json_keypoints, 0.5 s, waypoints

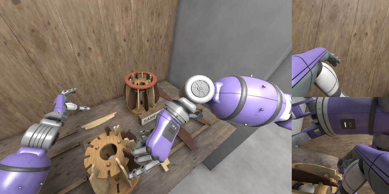R 285 12 248, 12 71 -70, -97 22 5, 72, tips 15 -12 123, 15 106 124, 6 44 75, -10 41 66. L 561 292 206, 78 -37 -51, -61 -64 -46, 96, tips 15 13 123, 24 -106 124, 6 -106 125, -10 -40 66. Base. Camera 147 -4 558, 77 -4 -64, -5 -100 0
{"right": {"points": [269.8, -72.4, 331.1, 329.3, 2.4, 245.4, 239.9, 22.5, 249.9], "thumb": [14.8, -12.0, 122.8], "index": [15.1, 105.8, 123.5], "middle": [6.1, 43.7, 74.7], "ring": [-9.8, 40.5, 66.1]}, "left": {"points": [467.6, 335.8, 267.0, 525.7, 254.5, 178.8, 596.2, 329.3, 232.6], "thumb": [15.1, 12.6, 122.8], "index": [23.6, -106.2, 124.0], "middle": [6.1, -105.9, 125.2], "ring": [-10.0, -40.1, 65.8]}, "base": [0.0, 0.0, 0.000]}

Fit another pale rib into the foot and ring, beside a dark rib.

{"right": {"points": [266.4, -85.0, 377.7, 337.9, -11.8, 299.9, 248.3, 2.9, 285.8], "thumb": [14.9, -11.4, 123.5], "index": [15.0, 105.9, 124.1], "middle": [6.0, 43.8, 74.6], "ring": [-9.8, 40.5, 65.5]}, "left": {"thumb": [15.3, 12.1, 122.8], "index": [23.4, -105.4, 124.3], "middle": [5.8, -105.9, 125.2], "ring": [-10.0, -40.2, 65.7]}}
